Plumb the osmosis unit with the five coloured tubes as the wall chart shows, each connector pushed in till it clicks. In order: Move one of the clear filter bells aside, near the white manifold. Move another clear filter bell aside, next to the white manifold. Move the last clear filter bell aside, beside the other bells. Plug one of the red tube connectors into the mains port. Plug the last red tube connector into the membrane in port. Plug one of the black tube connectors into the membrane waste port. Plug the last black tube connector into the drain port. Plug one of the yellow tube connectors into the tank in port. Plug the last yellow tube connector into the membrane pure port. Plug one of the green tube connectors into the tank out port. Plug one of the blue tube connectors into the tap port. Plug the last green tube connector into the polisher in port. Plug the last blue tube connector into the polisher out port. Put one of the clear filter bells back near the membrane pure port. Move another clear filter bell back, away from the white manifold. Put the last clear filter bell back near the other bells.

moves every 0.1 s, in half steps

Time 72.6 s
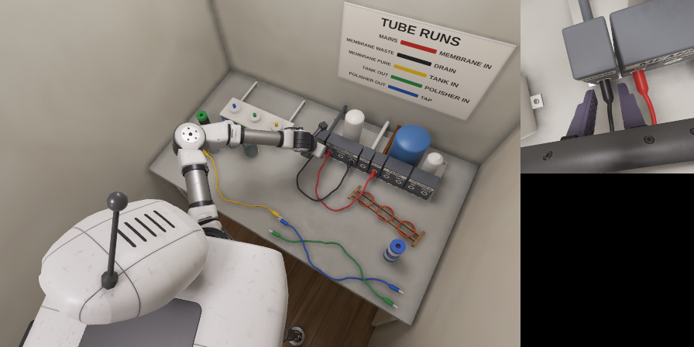C561 R513779423529588538580500439028e416693384

R469458452500532500516
R456464435500546500500
R444478418500558500500e407482454
R435492407500564500500e394508448
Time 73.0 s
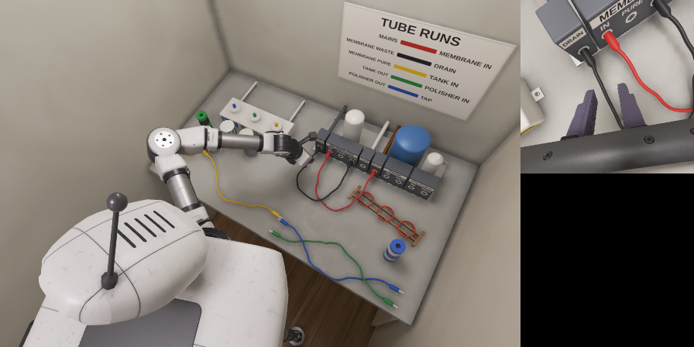C561 R503773408541588526553501415035e400686377

R431502403498566499500e399514443
R430508400498566499500e411510440
R428510400498566499500e415518437
R427510401498566499500e420530436
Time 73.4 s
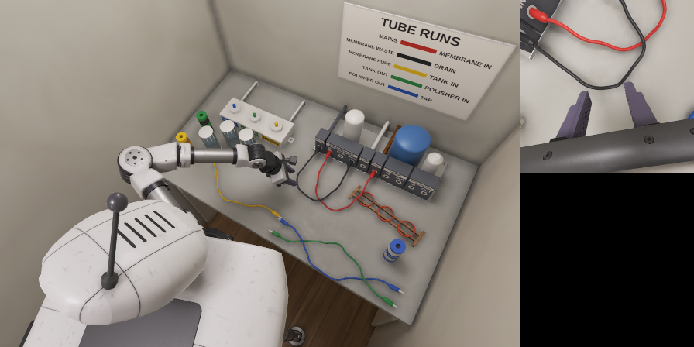C561 R487774388548588505508501400044e380689365

R427510401498568499500e423540435
R430512405500568500500e434544438
R435512412500566500500
R446516428497562501500
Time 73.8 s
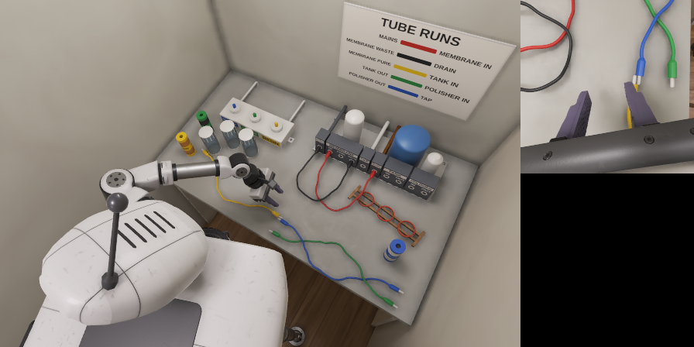C561 R473777369545588483462501408044e366697352

R460518448497554501500
R476518471497542501500
R488514488498530499500
R495508496500516500500
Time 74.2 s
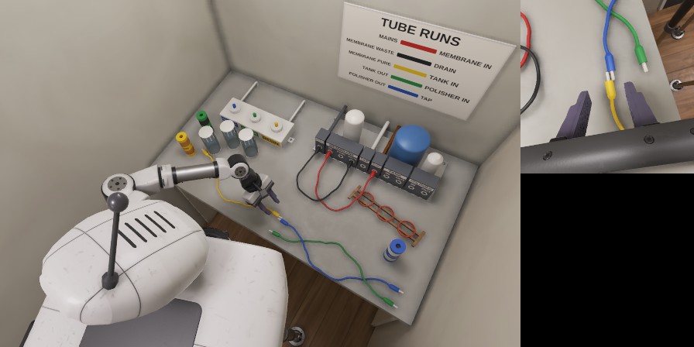C561 R468780364539587470438501422044e364702350

R499504497
hold
hold
R503512499500500500484
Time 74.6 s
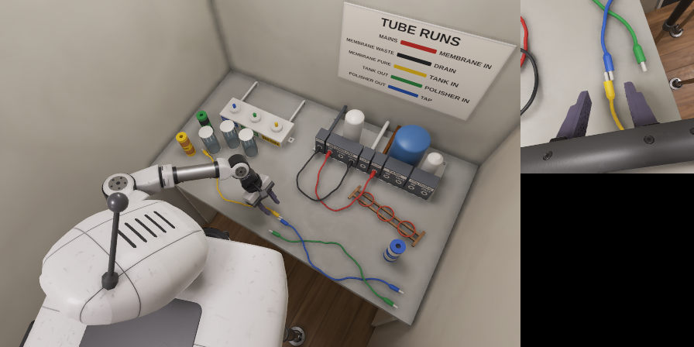C561 R468781363538588470437501422044e364702351

R504526497
R506538496497498501500
R506542496
R505538498
